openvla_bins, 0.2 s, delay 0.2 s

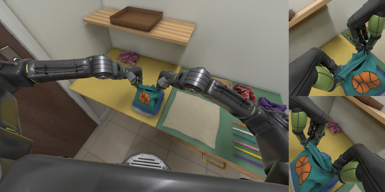R 74 -40 537, -25 49 83, -21 -87 45, 0, tips 15 38 126, 20 54 127, 4 52 126, -12 47 122, -28 49 109. L -24 -58 548, 24 57 79, -54 75 -38, 4, tips 14 -32 125, 20 -51 126, 5 -50 127, -13 -47 121, -27 -49 109. Base. Head 6 54. Camera 601, 0 -58 -81

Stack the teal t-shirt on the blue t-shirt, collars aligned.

131 125 135 125 130 129 0 128 128 128 128 128 128 128 128 128 128 128 128 128 128 128 132 124 136 125 129 132 0 128 128 128 128 128 128 128 128 128 128 128 128 128 128 128 128 128 128 128 128
